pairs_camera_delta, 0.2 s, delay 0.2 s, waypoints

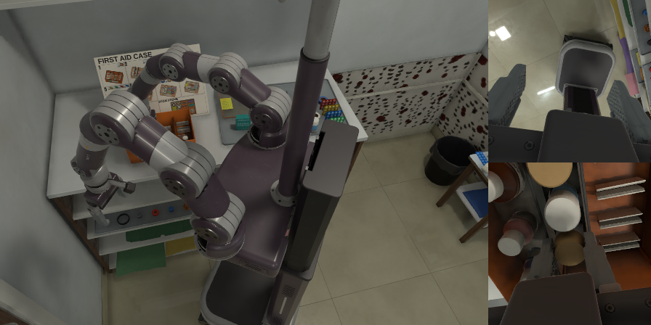R -381 -102 1446, -3 61 79, 98 -16 16, 32. L -394 133 1089, -2 61 79, 36 -74 57, 94. Base. Camera 1168, 2 -61 -80

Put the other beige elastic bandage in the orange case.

R: position x=+0 y=+2 z=+2 rotation rx=+0.0 ry=-0.4 rz=-0.4 grip=-11 | L: position x=+0 y=+0 z=+0 | base forward=+0 left=+0 turn_left=+0.0
